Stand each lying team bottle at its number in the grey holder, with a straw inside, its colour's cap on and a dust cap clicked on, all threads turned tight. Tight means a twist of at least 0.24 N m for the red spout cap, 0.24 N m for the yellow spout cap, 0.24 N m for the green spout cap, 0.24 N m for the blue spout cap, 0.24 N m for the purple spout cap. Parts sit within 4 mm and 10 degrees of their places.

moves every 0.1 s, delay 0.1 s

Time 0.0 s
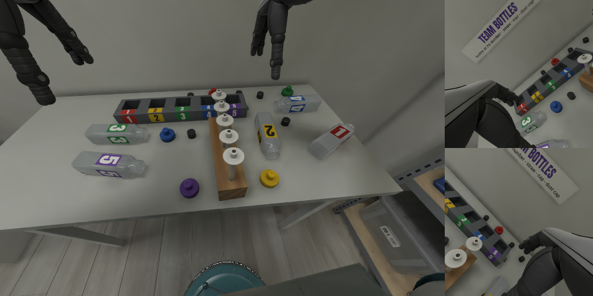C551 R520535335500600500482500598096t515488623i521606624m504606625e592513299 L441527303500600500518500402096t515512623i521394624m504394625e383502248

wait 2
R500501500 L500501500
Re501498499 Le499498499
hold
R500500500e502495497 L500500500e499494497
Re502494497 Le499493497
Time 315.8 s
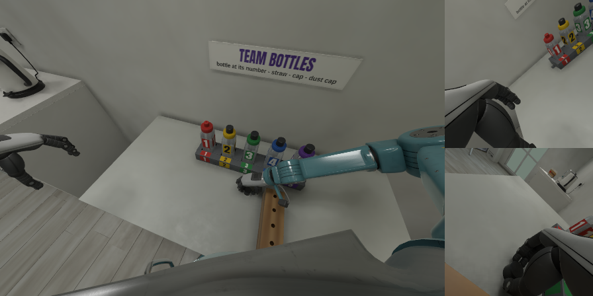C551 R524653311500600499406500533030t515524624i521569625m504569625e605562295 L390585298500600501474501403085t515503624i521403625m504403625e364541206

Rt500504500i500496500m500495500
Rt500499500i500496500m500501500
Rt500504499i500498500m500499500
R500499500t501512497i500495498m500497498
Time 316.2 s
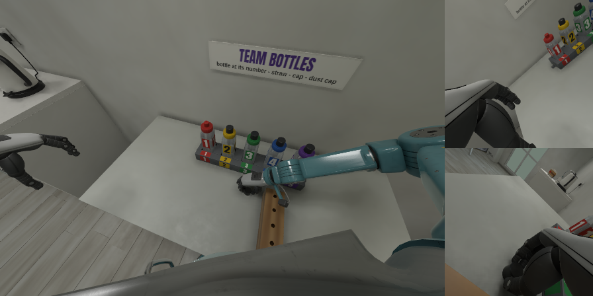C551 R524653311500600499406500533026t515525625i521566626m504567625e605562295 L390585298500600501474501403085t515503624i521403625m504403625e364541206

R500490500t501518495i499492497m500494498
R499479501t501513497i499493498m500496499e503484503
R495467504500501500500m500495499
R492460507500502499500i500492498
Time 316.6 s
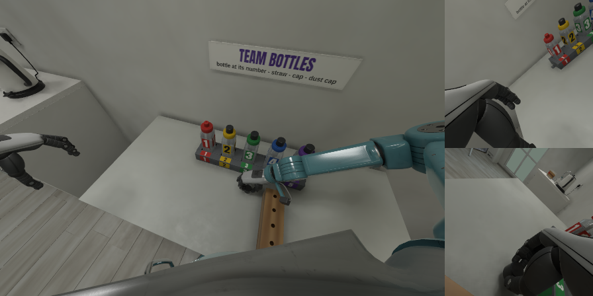C551 R523644312499600500406500533023t516528624i521566625m504566625e606557296 L390585298500600501474501403085t515503624i521403625m504403625e364541206

R494472506
hold
R500500500
Rt501513497
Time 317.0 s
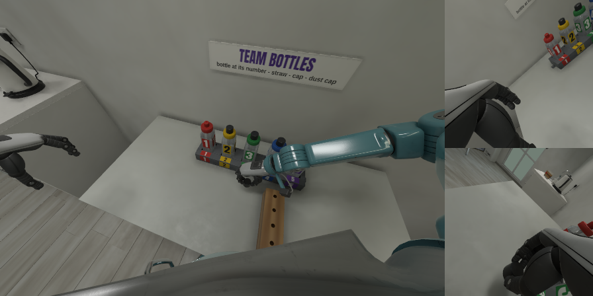C551 R522637313500600500406500534023t515528624i521566625m504566625e607553297 L390585298500600500474501403085t515503624i521403625m504403625e364541206

hold
hold
hold
R499500500
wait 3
R490482510500505500500
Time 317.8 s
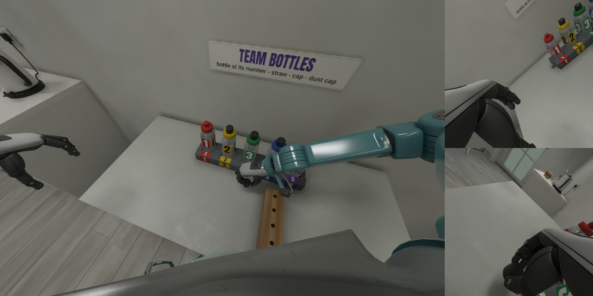C551 R521637313500600500406500534023t515528624i521566625m504566625e606553297 L390585298500600501474501403085t515503624i521403625m504403625e364541206

R478464520500509500500
R471459526500510499500e479482520
R469463529499511499500
R468465531499511500500
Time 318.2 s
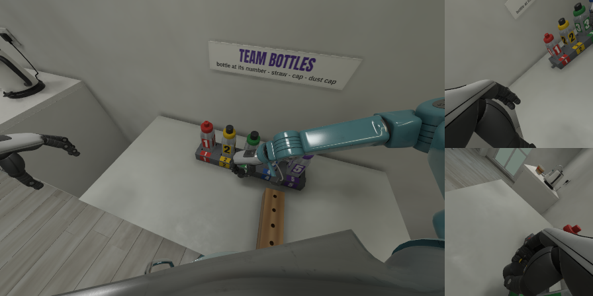C551 R512623322501600499411501546023t515528624i521566625m504566625e599546304 L390585298500600500474501403085t515503624i521403625m504403625e364541206

R469466532500511500500
R470466533501511500500
R471467535501510500500
R472468537500510500500e468482513
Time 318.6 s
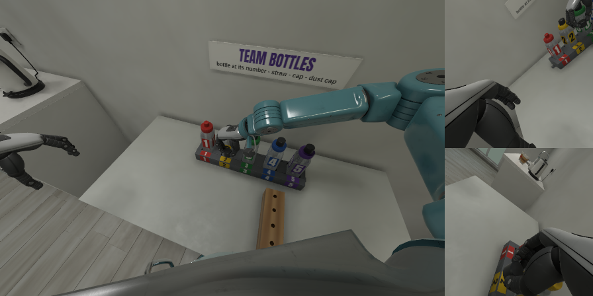C551 R499608336501600499420501560023t515528624i521566625m504566625e586540312 L390584298500600500474501403085t515503624i521403625m504403625e364541206

R474469539500511500500e468482511
R475471540501511501500e468486509
R476475540502510501500e469490507
R479483537501507501500i499491498m501494498e469495506
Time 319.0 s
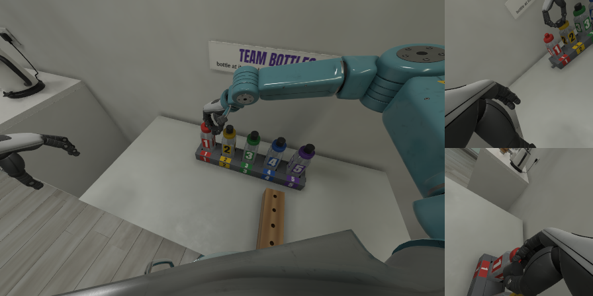C551 R487596353500600499430501572023t515528624i521566625m504566625e571534316 L390585298500600501474501403085t515503624i521403625m504403625e364541206

R484494530501504500500t501516496i499490497
R490507519t501517495i499489497
R495517509
R498514504
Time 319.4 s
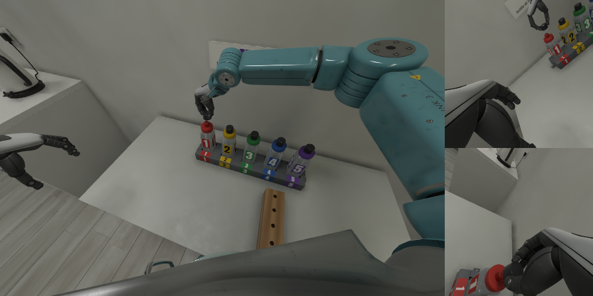C551 R481595364500600499434501575023t515528624i521565625m504566625e563536317 L390585298500600500474501403085t515503624i521403625m504403625e364541206

Rm500493497
hold
hold
hold
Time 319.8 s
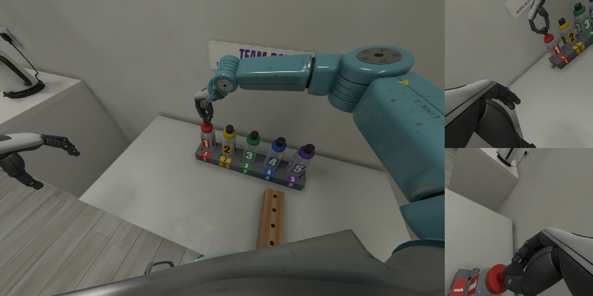C551 R481597364500600500434500575023t515528624i521565625m504565625e563537317 L390585298500600501474501403085t515503624i521403625m504403625e364541206

R500502499500500501500
R499504499
R499506499
R499508500
